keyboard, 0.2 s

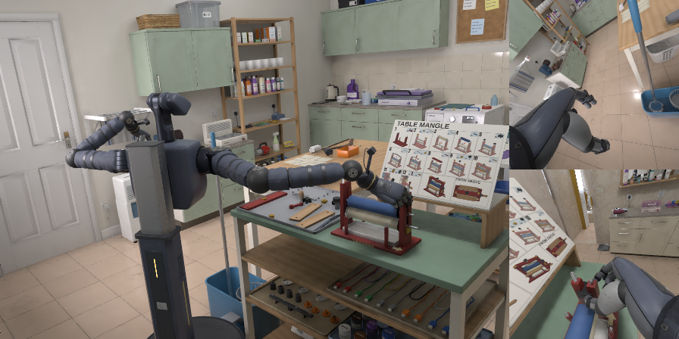R 471 520 1344, 53 72 45, 66 -1 -75, 14, tips 15 27 124, 15 67 125, 7 45 63, -10 43 56, -22 41 51. L -618 431 2154, -1 100 0, -30 0 -95, 75, tips 15 -2 125, 24 -92 125, 6 -92 126, -10 -40 66, -21 -40 59. Base. Camera 701, -2 26 97, 100 8 0

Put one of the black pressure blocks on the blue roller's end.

R> f11 x14
